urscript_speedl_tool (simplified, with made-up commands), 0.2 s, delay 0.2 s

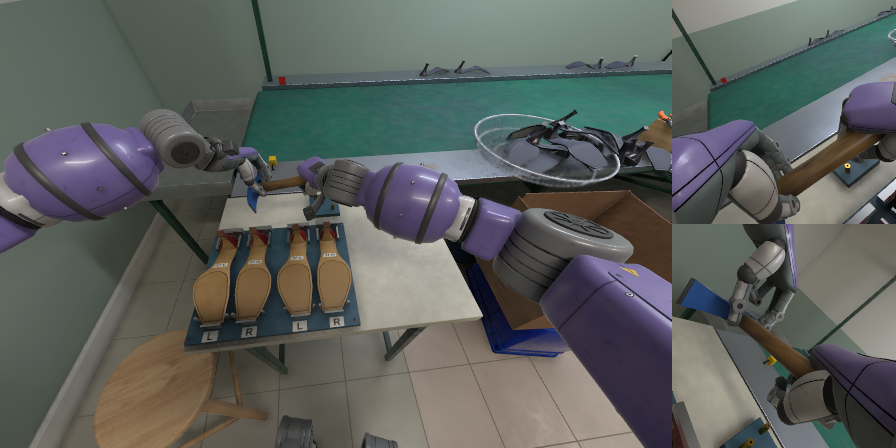R -64 400 453, -6 92 39, -57 -36 74, 0, tips 35 65 102, 21 42 64, 5 40 64, -10 38 58. L -180 370 431, 28 96 -2, -8 0 -100, 18, tips 16 -30 124, 24 -63 125, 7 -63 126, -10 -41 56. Base. Head 10 50. Camera 510, 0 77 64, 100 0 0

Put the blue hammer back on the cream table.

right: speedl(in_tool([0.000, 0.000, 0.000, 0.00, 0.00, 0.00]), a=5)
right: rq_move(226)
right: set_thumb([-0.038, -0.202, 0.085])
right: set_index([0.010, 0.160, 0.218])
right: set_middle([-0.003, 0.130, 0.222])
right: set_ring([-0.005, 0.048, 0.195])
left: speedl(in_tool([0.000, 0.000, 0.000, 0.00, 0.00, 0.00]), a=5)
left: rq_move(245)
left: set_thumb([0.000, 0.000, 0.000])
left: set_index([0.000, 0.000, 0.000])
left: set_middle([0.000, 0.000, 0.000])
left: set_ring([0.000, 0.000, 0.000])
set_base([0.000, 0.000, 0.00])
set_head([0.00, 0.00])
